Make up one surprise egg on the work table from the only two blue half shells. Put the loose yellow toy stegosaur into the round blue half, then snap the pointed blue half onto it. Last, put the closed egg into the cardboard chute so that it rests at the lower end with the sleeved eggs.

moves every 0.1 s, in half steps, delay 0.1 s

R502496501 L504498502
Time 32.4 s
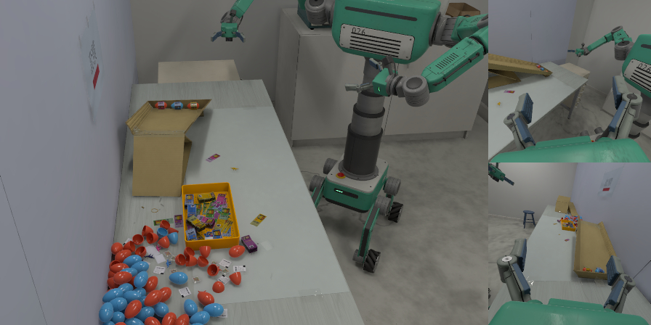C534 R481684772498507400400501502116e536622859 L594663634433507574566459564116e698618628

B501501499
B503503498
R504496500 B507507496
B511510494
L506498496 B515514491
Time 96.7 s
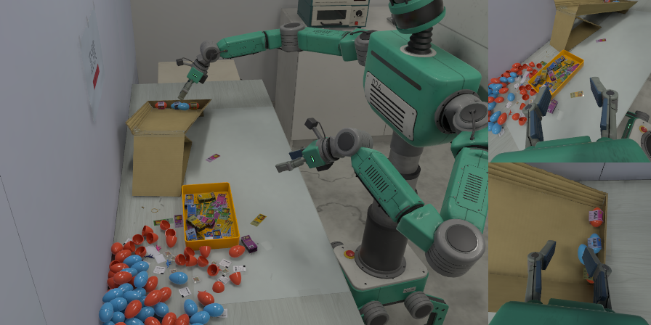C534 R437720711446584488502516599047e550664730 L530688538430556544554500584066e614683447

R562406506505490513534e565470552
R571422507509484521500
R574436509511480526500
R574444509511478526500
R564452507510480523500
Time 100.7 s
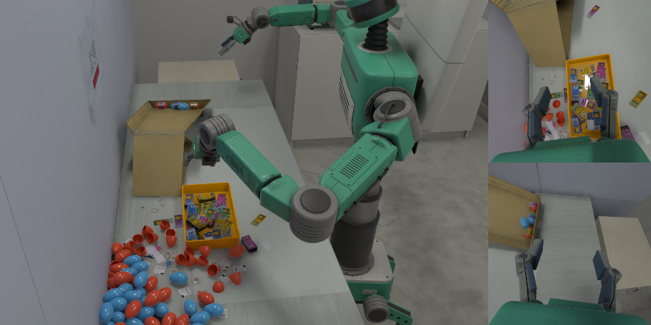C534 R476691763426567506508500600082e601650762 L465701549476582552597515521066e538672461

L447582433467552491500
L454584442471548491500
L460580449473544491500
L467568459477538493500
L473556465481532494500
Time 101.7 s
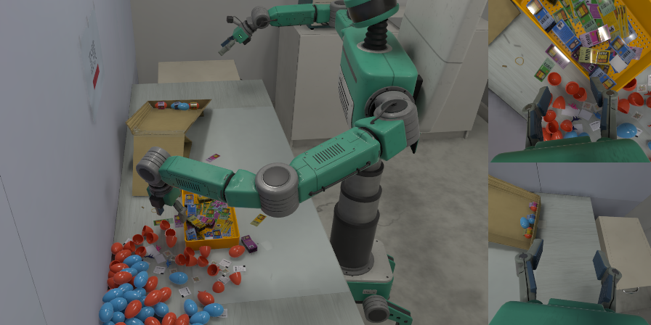C534 R476691763426567505508500600082e601650762 L448731529512596524591499458066e521673483

hold
hold
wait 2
L503498497
L502498494
hold
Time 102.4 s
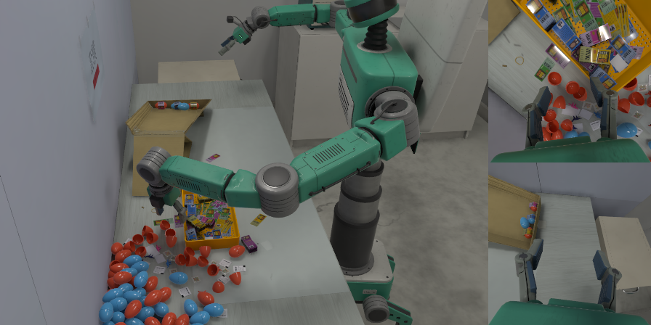C534 R476691763426567505508500600082e601650762 L448731529511597524591500458066e521673483

hold
hold
L503502499504506500460
L504508502508510497460
L504512502510512496460
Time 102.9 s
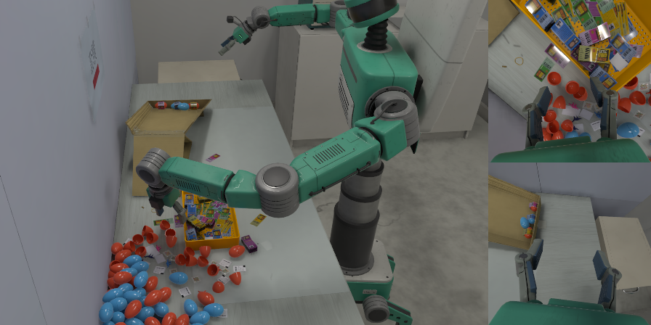C534 R476691763426567505508500600082e601650762 L448732528512596525590500456066e521673483

L503512503510514496500
L504512502509514495500
L504514502509510495460
L502516501505506498472
L503518499
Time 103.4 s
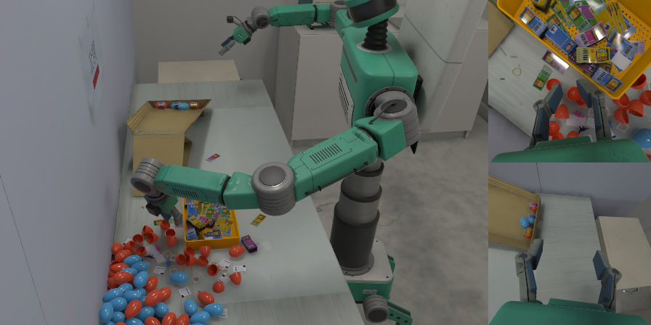C534 R476691763426567505508500600082e601650762 L448736530520593532585500447027e519675488

L503518499500502500500
L503518499
L503514499
L504508500
L501504503
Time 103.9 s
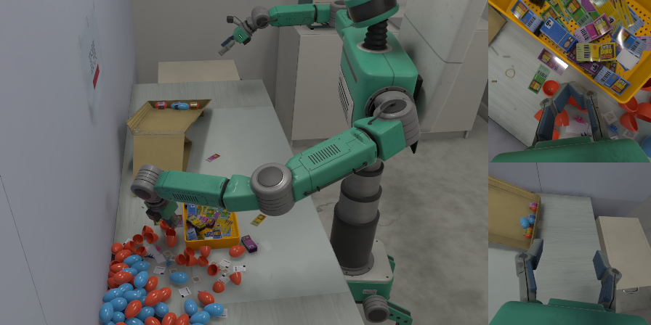C534 R476691763426567505508500600082e601650762 L448741530520593531584500446000e519677490

L500502504
L502502505
L505500504
L507502505
L507502505
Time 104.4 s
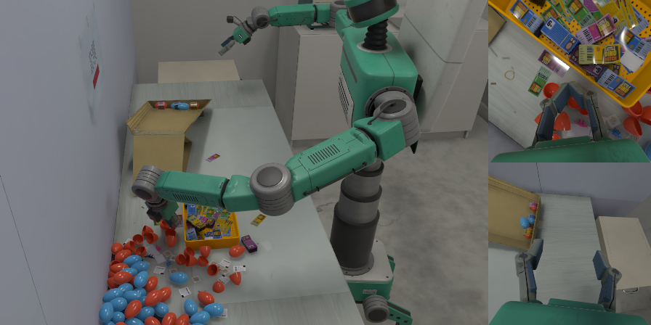C534 R476691763426567505508500600082e601650762 L448742531520593531584500446000e518678491

L507502505
L507502505
L507504505
L506504502
L506502502
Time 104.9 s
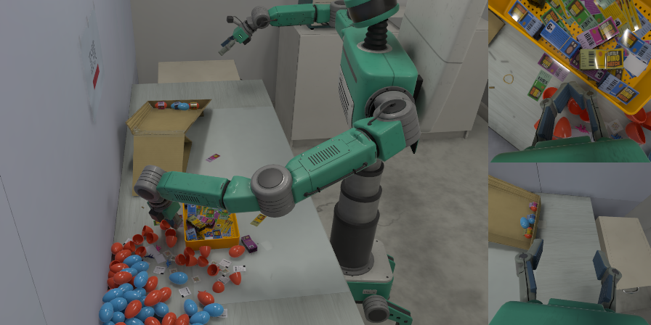C534 R476691763426567505508500600082e601650762 L449744533520593531584500446000e519679491

L506502502
L506502502
L504502502
hold
hold
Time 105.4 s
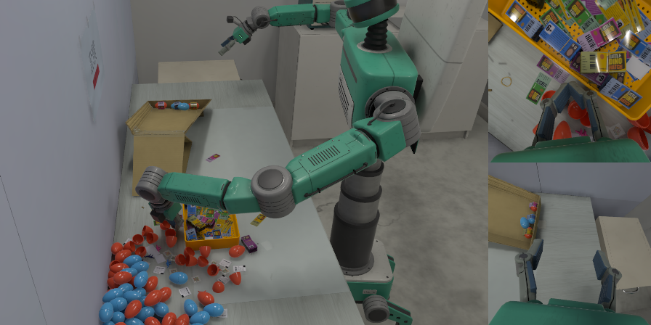C534 R476691763426567505508500600082e601650762 L450745534520593531584500446000e519680491

hold
L502484496
L499474493
L497472486
L497480481
L495490481
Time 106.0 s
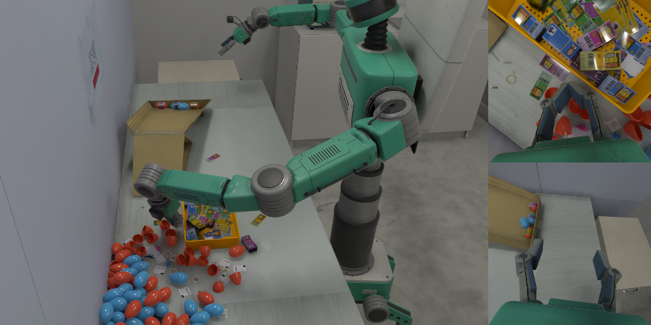C534 R476691763426567505508500600082e601650762 L449741533520593531584500446000e519678490

L494496483
L499504487
L500508494
L503508499500498500500
L503504503
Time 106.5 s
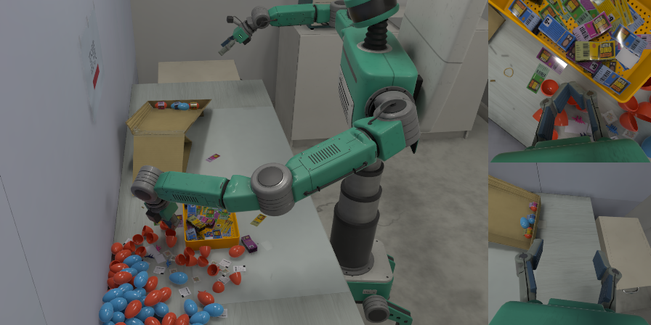C534 R476691763426567505508500600082e601650762 L448742529520593531584500446000e519678490

L503502503
L500502504
L502500505
L506500507
L507502505
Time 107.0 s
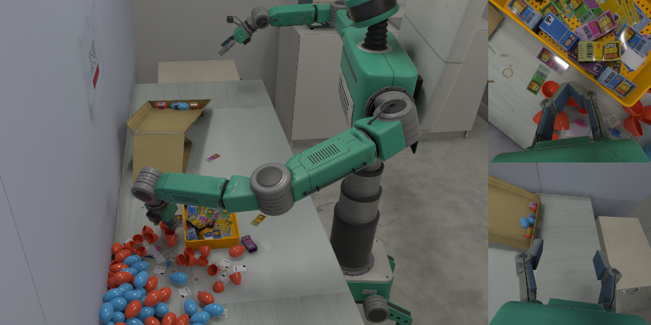C534 R476691763426567505508500600082e601650762 L448743530520593532584500446000e518678491

L507502505
L507502505
L507502505
L507502505
L507502505e501512509
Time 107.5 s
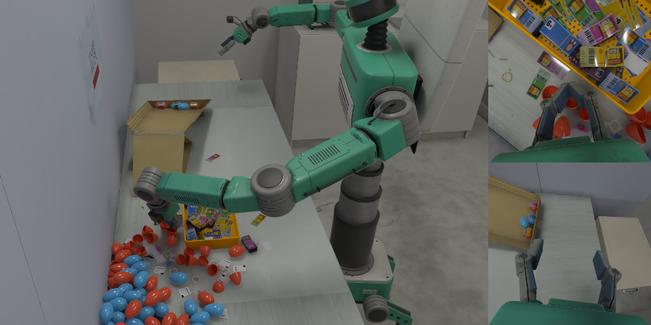C534 R476691763426567505508500600082e601650762 L449744532520593532584500446000e519679491

L507504503
L507504503
L504502502
L504502502
L504500502
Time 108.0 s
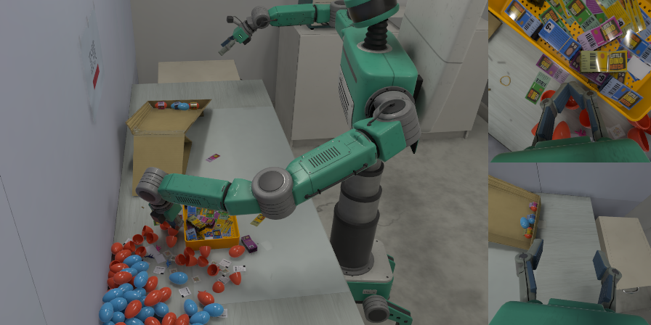C534 R476691763426567505508500600082e601650762 L450746534520593532584500446000e519681491

hold
hold
hold
hold
L503496499
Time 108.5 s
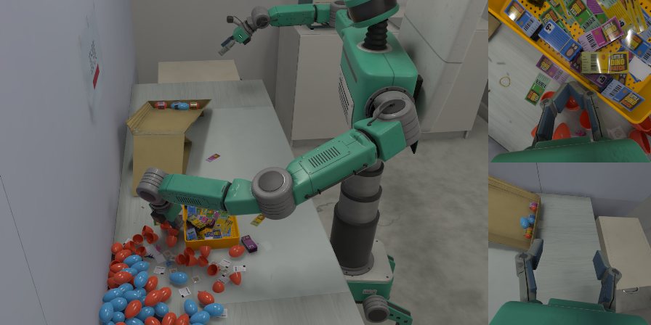C534 R476691763426567505508500600082e601650762 L450746534520593532584500446000e519681491

L503492499
L501488498
L502486496
L502486496
L500478496
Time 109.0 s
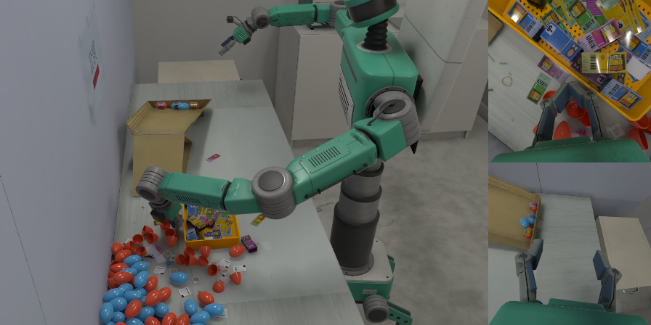C534 R476691763426567505508500600082e601650762 L450744534520593532584500446000e519680491

L499468493
L497462490497496501500
L499464487496490500510
L499476482488480502500
L499488476483470504519
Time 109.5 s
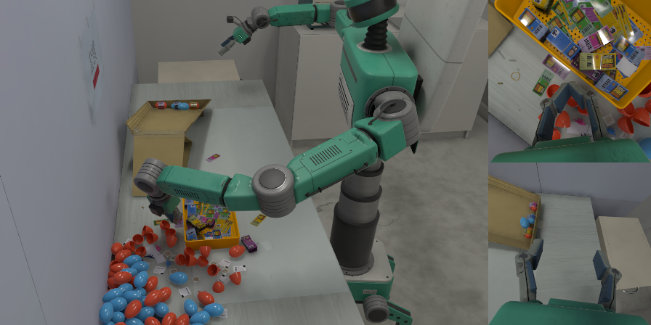C534 R476691763426567505508500600082e601650762 L449737532519593531586499449000e519677488

L501494472481462505500
L499496470478460506524
L499496470476460505500
L499496471478460506508
L501496472479462504500
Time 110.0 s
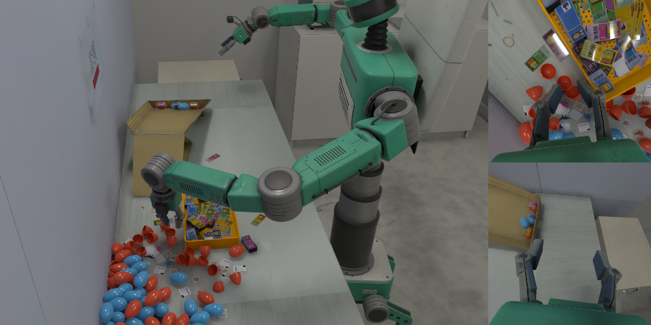C534 R476691763426567505508500600082e601650762 L448736525507598517598497480028e522674481

L501494472481464505505
L500494478483470504500
L502496484488478502500
L502498490493488501500
hold
